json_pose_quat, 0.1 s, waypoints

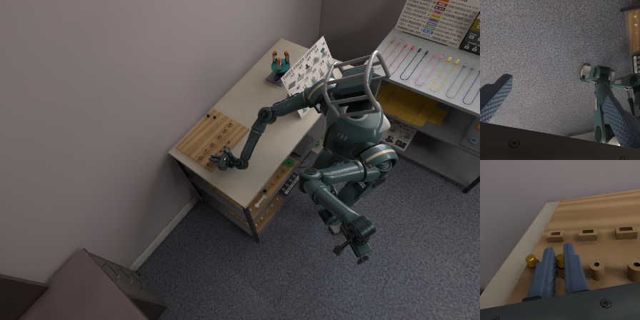R 688 -334 41, 70 -68 -22, -70 -71 0, 11. L 314 475 379, 0 0 -100, 0 -100 0, 110. Base. Camera 632 667 1548, -5 -52 -85, -93 34 -15
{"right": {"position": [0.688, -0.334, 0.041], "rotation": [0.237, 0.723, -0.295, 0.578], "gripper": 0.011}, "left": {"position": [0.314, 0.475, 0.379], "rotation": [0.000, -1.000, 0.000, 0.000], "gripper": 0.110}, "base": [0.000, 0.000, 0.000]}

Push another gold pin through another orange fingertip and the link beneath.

{"right": {"position": [0.688, -0.335, 0.057], "rotation": [0.235, 0.724, -0.295, 0.578], "gripper": 0.007}}
